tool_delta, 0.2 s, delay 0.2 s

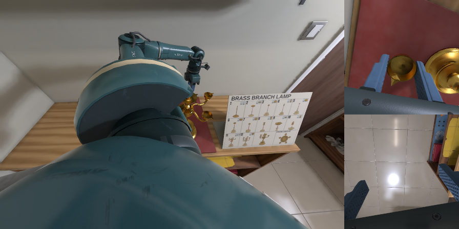R 322 128 -127, 0 100 0, -32 0 95, 110. L 113 433 580, -1 100 0, 18 0 -98, 40. Base. Head 72 49. Camera 616, 0 75 66, 100 0 0

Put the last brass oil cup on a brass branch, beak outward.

R500500500 L479510458500500570490 B500500500
